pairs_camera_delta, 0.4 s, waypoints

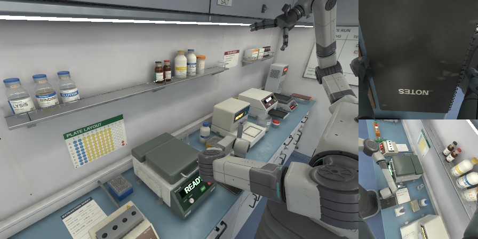R 393 -372 819, -77 61 21, -43 -72 54, 126, tips 0 -101 126, 12 102 129, -12 102 129. L 333 351 1061, -2 88 48, 71 35 -61, 126, tips 0 88 137, 12 -87 139, -12 -87 139. Camera 811, 1 -88 -47

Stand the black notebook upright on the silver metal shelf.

R: position x=+0 y=+0 z=+0 rotation rx=+0.1 ry=+0.0 rz=+0.0 thumb thumb_x=+0 thumb_y=-1 thumb_z=-1 index index_x=+0 index_y=+0 index_z=+0 middle middle_x=+0 middle_y=+0 middle_z=+0 | L: position x=+0 y=+1 z=+0 rotation rx=-0.2 ry=+0.1 rz=-0.1 thumb thumb_x=+0 thumb_y=-8 thumb_z=+5 index index_x=+0 index_y=+10 index_z=+5 middle middle_x=+0 middle_y=+10 middle_z=+5
